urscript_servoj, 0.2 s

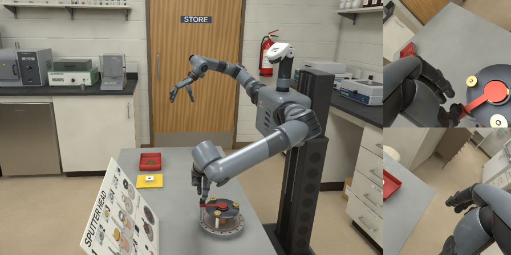R joints 72 101 -50 111 -88 71 -147, 521 -272 290, 0 -1 -100, 100 0 0, 96, tips 17 -13 122, 29 106 123, 6 107 125, -18 107 121. L joints 74 94 -97 66 -31 85 66, 497 467 132, 1 1 -100, -1 100 1, 22, tips 16 -26 123, 25 -64 125, 6 -64 125, -13 -42 59. Torso joints 557. Base. Camera 636 1342 681, -10 -94 -33, -99 10 2
servoj([1.2562, 1.7597, -0.8744, 1.9306, -1.5430, 1.2413, -2.5668]) # right
rq_move(0) # right
set_thumb([0.017, -0.013, 0.122]) # right
set_index([0.029, 0.106, 0.123]) # right
set_middle([0.006, 0.107, 0.125]) # right
set_ring([-0.018, 0.107, 0.121]) # right
servoj([1.2895, 1.6400, -1.6932, 1.1561, -0.5423, 1.4794, 1.1441]) # left
rq_move(197) # left
set_thumb([0.016, -0.026, 0.123]) # left
set_index([0.025, -0.064, 0.125]) # left
set_middle([0.006, -0.064, 0.125]) # left
set_ring([-0.013, -0.042, 0.059]) # left
set_torso([0.557])
set_base([0.000, 0.000, 0.0000])

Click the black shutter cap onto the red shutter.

servoj([1.2560, 1.7614, -0.8741, 1.9315, -1.5420, 1.2406, -2.5671]) # right
servoj([1.3342, 1.6867, -1.6637, 1.1981, -0.5716, 1.5229, 1.1995]) # left
rq_move(125) # left
set_thumb([0.017, -0.012, 0.123]) # left
set_index([0.027, -0.080, 0.125]) # left
set_middle([0.006, -0.080, 0.125]) # left
set_ring([-0.013, -0.041, 0.064]) # left
set_base([0.000, 0.000, 0.0002])
